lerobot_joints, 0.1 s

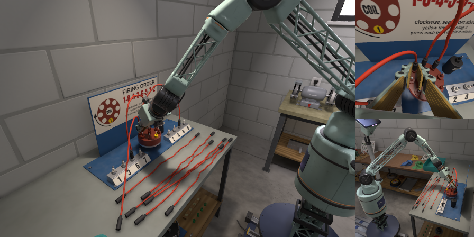R joints -38 50 96 95 -33 -53, 906 443 138, 66 -18 -73, -26 -97 0, 16. Torso joints 144. Base. Camera 249 1042 661, 51 -73 -47, -81 -58 2
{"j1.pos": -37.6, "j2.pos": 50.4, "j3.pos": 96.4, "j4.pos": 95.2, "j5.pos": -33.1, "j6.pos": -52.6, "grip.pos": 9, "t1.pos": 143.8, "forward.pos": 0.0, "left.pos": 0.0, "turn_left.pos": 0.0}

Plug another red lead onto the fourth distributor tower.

{"j1.pos": -37.2, "j2.pos": 51.6, "j3.pos": 95.5, "j4.pos": 97.2, "j5.pos": -32.0, "j6.pos": -54.5, "grip.pos": 0, "t1.pos": 142.9, "forward.pos": 0.0, "left.pos": 0.0, "turn_left.pos": 0.0}
